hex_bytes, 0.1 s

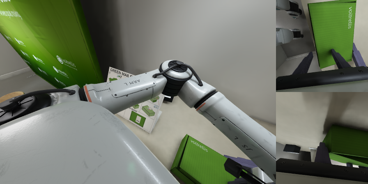R 410 509 107, -68 59 44, -54 0 -84, 0. L 302 453 -15, 14 99 1, 59 -10 80, 76. Base. Head 48 42. Camera 1364, 0 67 74, 100 0 0

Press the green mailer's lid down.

800800800800800800FFC80B7EB84184D8077F6684800800800800800
